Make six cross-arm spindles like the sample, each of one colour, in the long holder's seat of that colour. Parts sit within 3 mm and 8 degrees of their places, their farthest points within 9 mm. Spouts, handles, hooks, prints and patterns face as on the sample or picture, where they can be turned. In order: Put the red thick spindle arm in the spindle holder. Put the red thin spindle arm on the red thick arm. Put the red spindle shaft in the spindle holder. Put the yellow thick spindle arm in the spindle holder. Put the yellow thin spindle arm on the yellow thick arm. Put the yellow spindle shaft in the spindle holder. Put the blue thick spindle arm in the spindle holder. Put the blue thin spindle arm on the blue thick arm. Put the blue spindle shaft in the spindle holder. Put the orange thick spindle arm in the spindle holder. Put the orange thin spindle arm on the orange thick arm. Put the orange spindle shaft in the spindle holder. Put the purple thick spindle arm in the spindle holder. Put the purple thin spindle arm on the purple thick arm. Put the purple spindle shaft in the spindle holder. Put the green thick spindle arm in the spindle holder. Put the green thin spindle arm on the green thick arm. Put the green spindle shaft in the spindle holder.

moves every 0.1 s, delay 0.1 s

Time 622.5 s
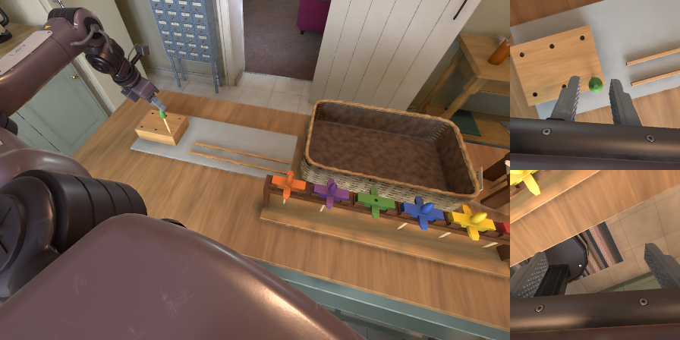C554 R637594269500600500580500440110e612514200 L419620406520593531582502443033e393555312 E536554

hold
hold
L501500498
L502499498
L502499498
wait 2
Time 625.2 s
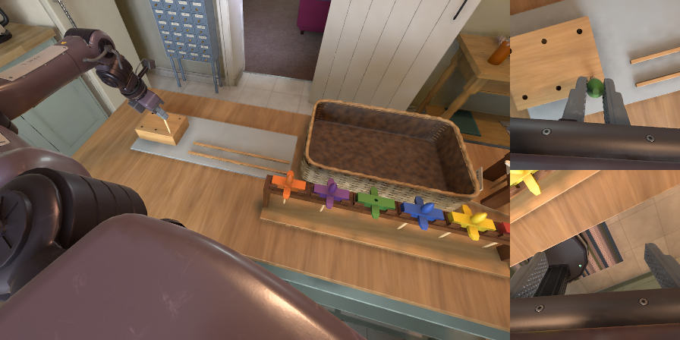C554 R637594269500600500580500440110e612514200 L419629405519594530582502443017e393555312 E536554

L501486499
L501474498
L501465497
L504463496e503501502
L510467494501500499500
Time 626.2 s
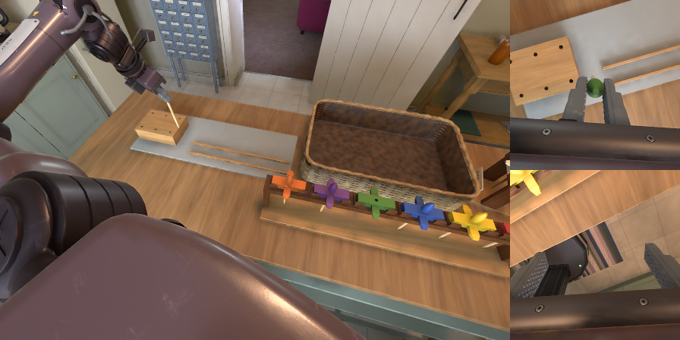C554 R637593269500600500580500440110e612514200 L433607398523591534581502441017e390556307 E536554

L556490471506503495500e498503495
L555491471505503495500e500503499
L555492471504503496500e503498506
L554493471502502497500e507494515
L554492471502502498500e511490522
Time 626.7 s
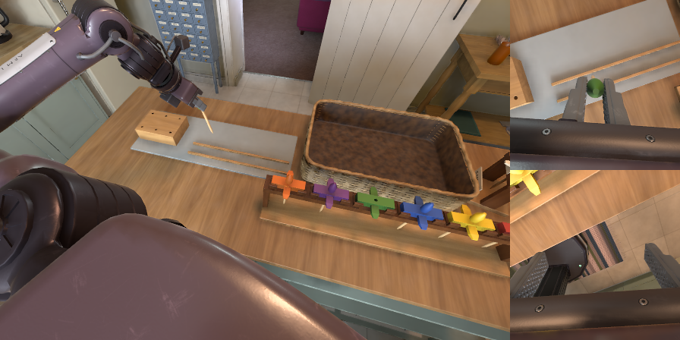C554 R637594269500600500580500440110e612514200 L463602383531585541578502437017e389557305 E536554

L554492470501502499500e516486529
L554493470
L554493470499501500500
L553493469498501501500
L552494469497500502500e547468542
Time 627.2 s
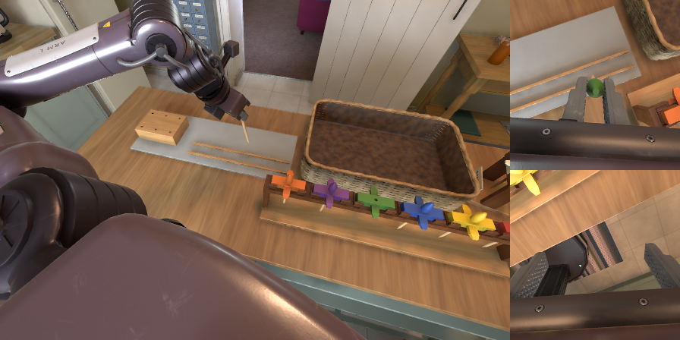C554 R637593269500600500580500440110e612514200 L493597367534584541576501435017e399548321 E536554

L553494470497500502500e555464538
L554494469497500502500e562460531
L554494468496500502500e566453520
L553493469496500502500e567446507
L551494470497500502500e567455499
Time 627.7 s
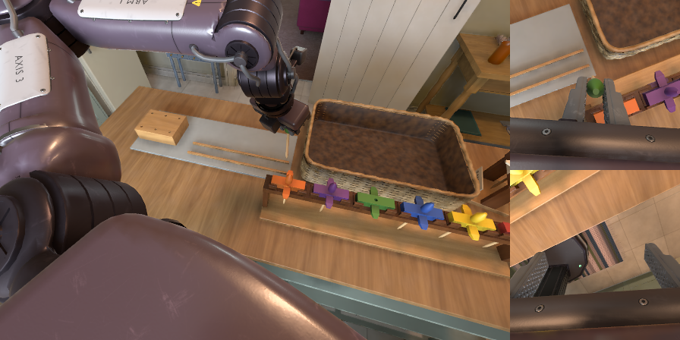C554 R637593269500600500580500440110e612514200 L522594351530588536576500435017e429527338 E536554

L551494469497501502500e566463492
L552494469497501502500e565472487
L552493470497500502500e564483486
L552494470497500502500e561491484
L550495471497501502500e556495482
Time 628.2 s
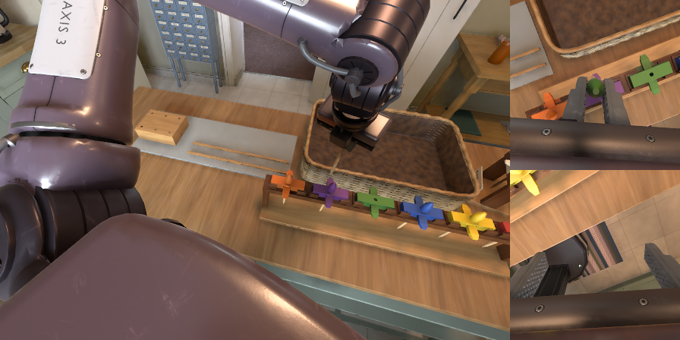C554 R637593269500600500580500440110e611514200 L548591336526591532576500435017e465509334 E536554

L546495473497501502500e550498480
L536496478497500501500e539501482
L525499484498500501500e528502485
L514504491
L505507496
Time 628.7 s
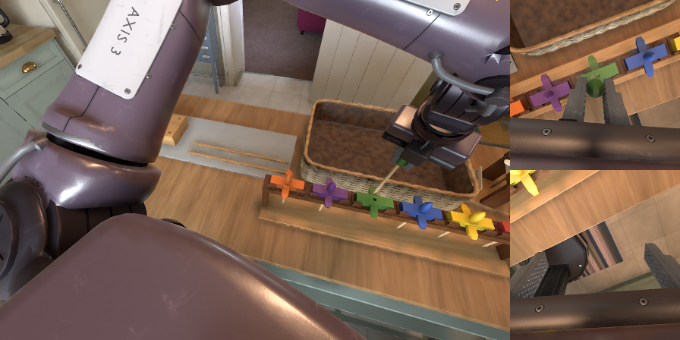C554 R637594269500600500580500440110e611514200 L573588322522594526576500435017e488508324 E536554

L500506499
hold
hold
hold
hold
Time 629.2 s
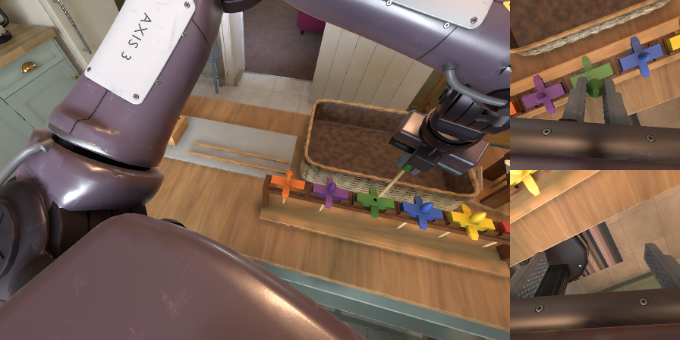C554 R637594269500600500580500440110e611514200 L576590321522594526576500435017e491509323 E536554

hold
L497500500
L496501501
L496501501
hold
hold
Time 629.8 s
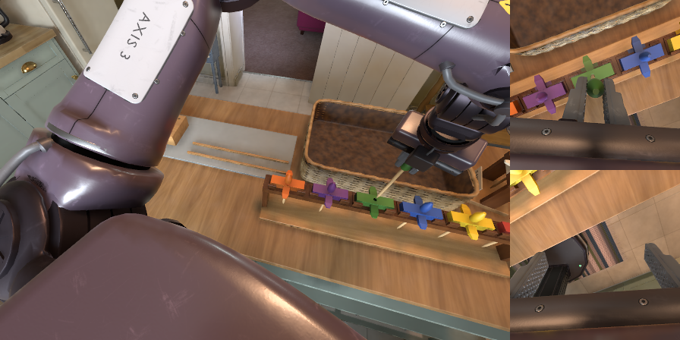C554 R637594269500600500580500440110e611514200 L575590321522594526576500435017e490509324 E536554

hold
L498504499
L498507499499500499500
L498511500
L498513500
L498514500
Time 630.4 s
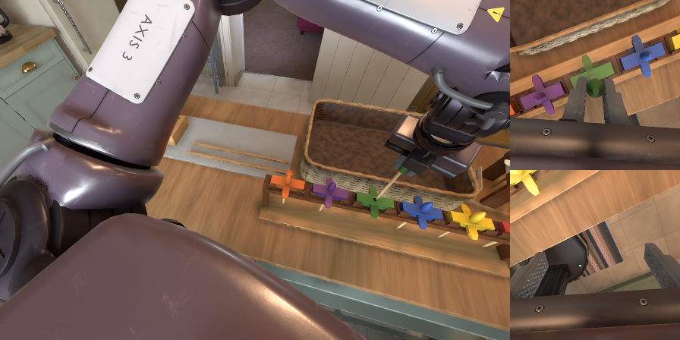C554 R637594269500600500580500440110e611514200 L575593321523594525576499435017e490510325 E536554

L499515499
L498521499
L498527499
L498534499
L498539500
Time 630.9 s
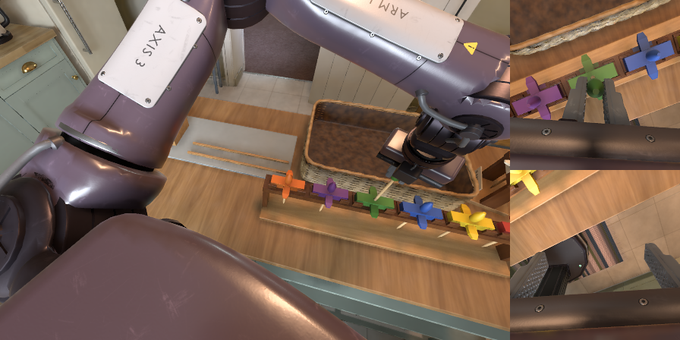C554 R637594269500600500580500440110e611514200 L575601321523594526576499435017e492514327 E536554

L498541499
L498539499e510517502
L498531499
L498523499
L498518499
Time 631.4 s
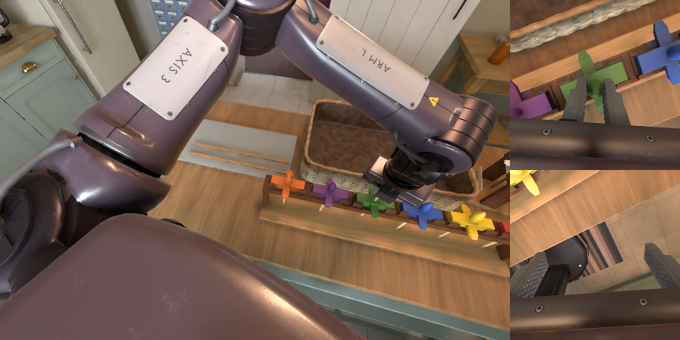C554 R637594269500600500580500440110e611514200 L575619321523594526576499435017e497523328 E536554

L498515499
L498514499
L498512499
L498510499
hold
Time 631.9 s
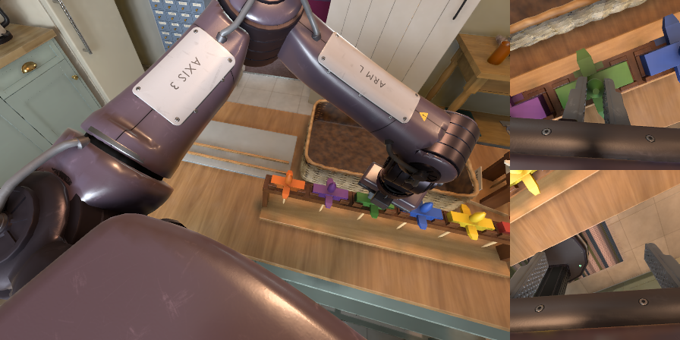C554 R637594269500600500580500440110e612514200 L575624321523594526576499435017e498526329 E536554

hold
L498507499
L498504499
L498500499
L498498499
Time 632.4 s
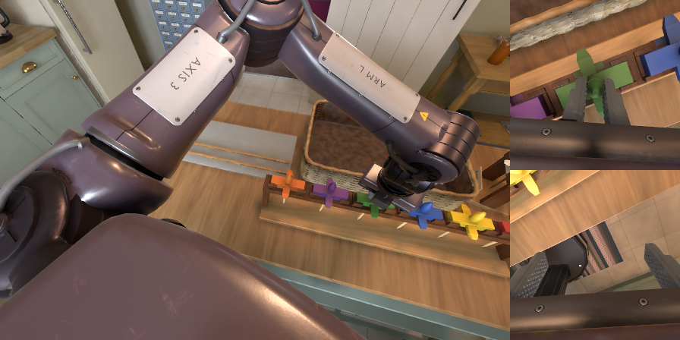C554 R637594269500600500580500440110e611514200 L575624321523594526576499435017e498526328 E536554

L498497499
hold
hold
hold
L499502500
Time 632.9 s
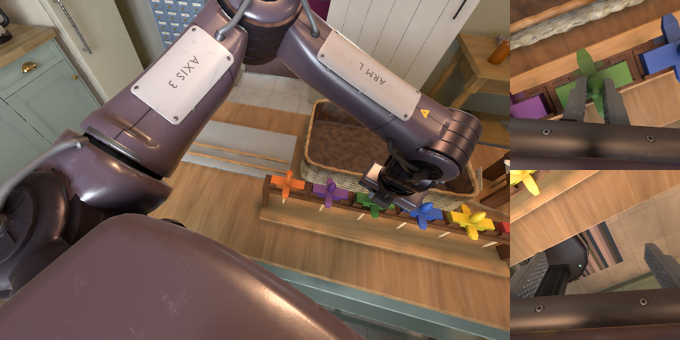C554 R637594269500600500580500440110e611514200 L575623321523594525576499435017e498525328 E536554

L498504500500500500514
L498504500
hold
hold
hold
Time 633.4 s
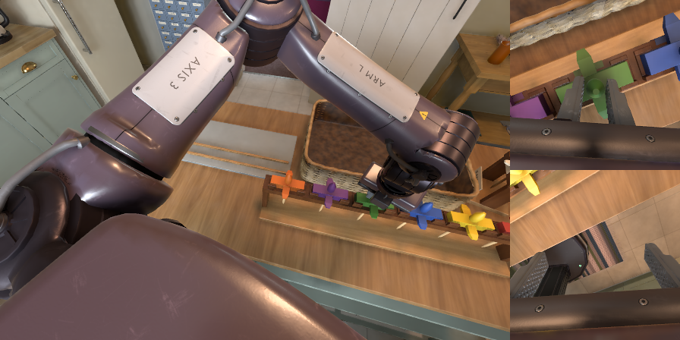C554 R637594269500600500580500440110e611514200 L575624321523594525576499435031e498526328 E536554

hold
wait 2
L498495500
L498488500
L499478499
L498471498
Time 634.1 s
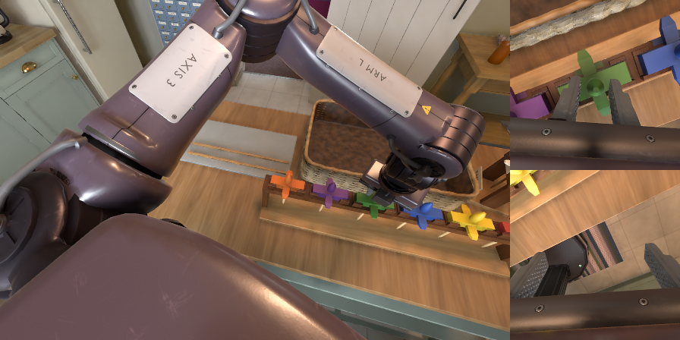C554 R637594269500600500580500440110e611514200 L575621321523594525576499435031e497525328 E536554

L496474492
L494481483500500500540
L491489471500500500540e503489491
L489494460501500500540
L487497451501500500540
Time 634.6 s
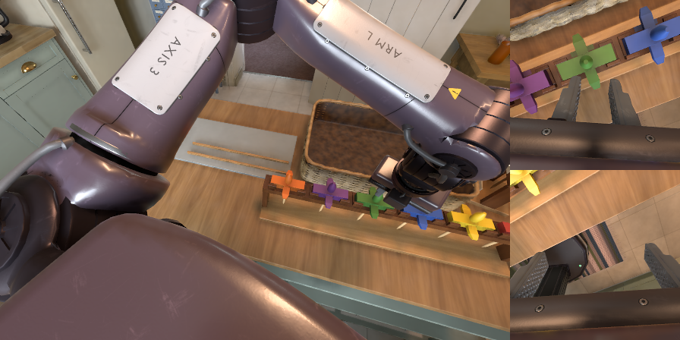C554 R637594269500600500580500440110e611514200 L573610314523594525576499435031e495517326 E536554

L485498448500500500540e514489481
L486498453500500500540e512484478
L488498462500500500540e511489481
L492499475e508496489
L495500485e505499494
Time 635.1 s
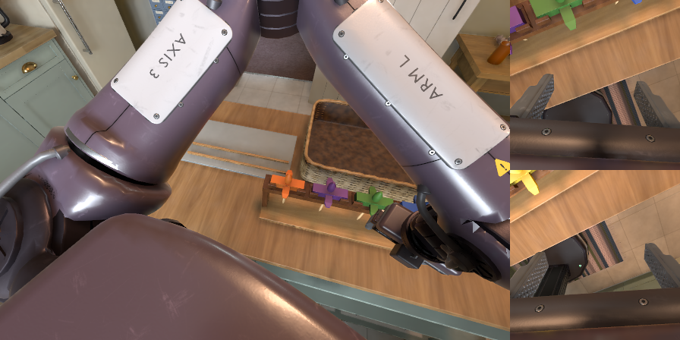C554 R637594269500600500580500440110e611514201 L566608288523594526576499435098e502512317 E536554

Le502500497
L498501498
hold
hold
hold
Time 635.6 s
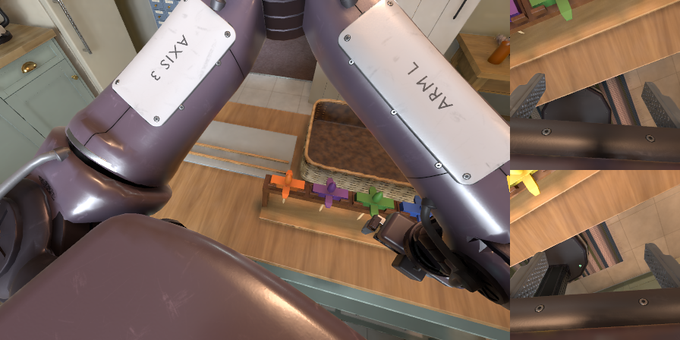C554 R637593269500600500580500440110e611514200 L566608285523594526576499435109e503511314 E536554

hold
hold
hold
hold
hold
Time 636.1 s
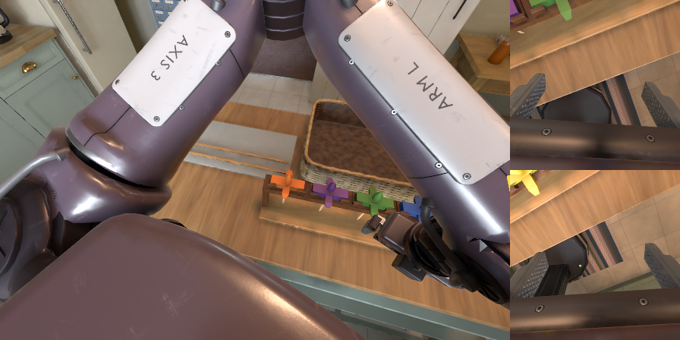C554 R637593269500600500580500440110e611514200 L566608285523594526576499435109e503511314 E536554

hold
hold
hold
hold
hold
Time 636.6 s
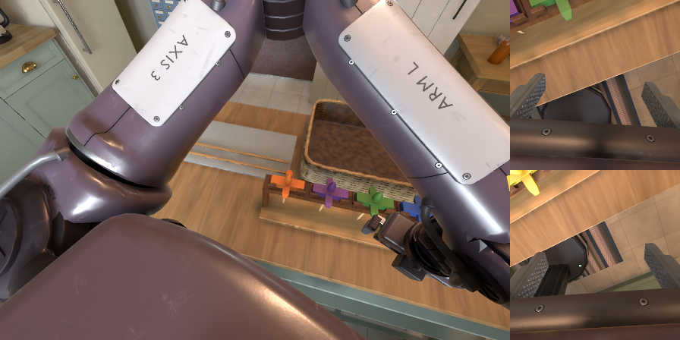C554 R637593269500600500580500440110e611514200 L566608285523594526576499435109e503511314 E536554

done
